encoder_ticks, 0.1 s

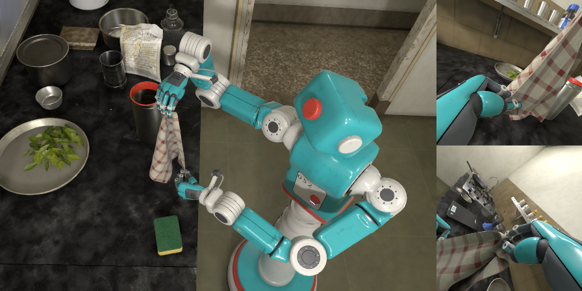R joints 32 77 43 105 97 -94 0, 282 -322 324, 45 15 -88, 84 27 47, 0, tips 11 34 79, 15 40 83, 3 37 82, -8 33 81, -18 35 72. L joints 73 -7 -75 79 66 -25 77, 303 -256 164, -48 -83 -28, -87 50 0, 0, tips 9 -24 84, 14 -31 82, 2 -31 84, -8 -30 81, -19 -31 73. Torso joints 292. Camera 657 142 1004, -46 -38 -80, -70 71 7
2413,2924,2534,3248,3152,981,2049,0,11,34,79,15,40,83,3,37,82,-8,33,81,-18,35,72,2879,1970,1193,2952,2804,1768,2920,0,9,-24,84,14,-31,82,2,-31,84,-8,-30,81,-19,-31,73,292

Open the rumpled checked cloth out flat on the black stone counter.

2413,2924,2534,3248,3152,981,2049,0,13,47,70,13,26,77,3,33,80,-8,33,81,-18,35,72,2879,1970,1193,2952,2804,1768,2920,0,13,-54,70,11,-17,74,3,-22,79,-8,-29,81,-18,-30,73,292
